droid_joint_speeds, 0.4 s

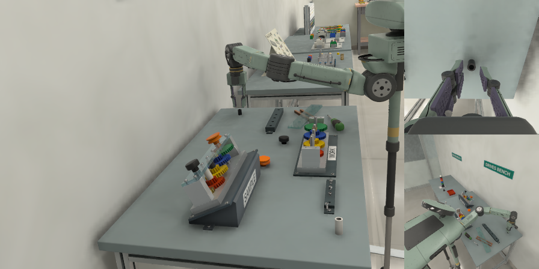R joints 1 106 92 68 75 94 36, 728 -366 57, 0 0 -100, 96 -28 0, 31. Torso joints 604. Base. Camera 793 1551 568, 6 -95 -32, -99 -3 -11

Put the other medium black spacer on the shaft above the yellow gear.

[-0.03, -0.08, 0.05, 0.07, 0.05, -0.09, -0.03, 0.74, 0.000, 0.000, 0.000, 0.000]
